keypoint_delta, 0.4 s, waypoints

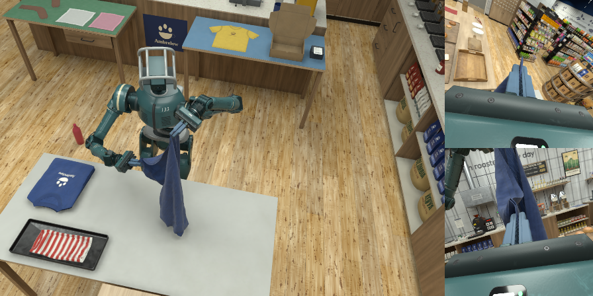R -308 1350 1059, 85 -37 -37, -38 6 -92, 3. L -127 1041 977, -59 18 -79, -80 -27 54, 3. Base. Camera 2618, 5 75 66, 100 -7 0

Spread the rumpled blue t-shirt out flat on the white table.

R452445518505525489498526482 L501501511511511494505507499 B500500500
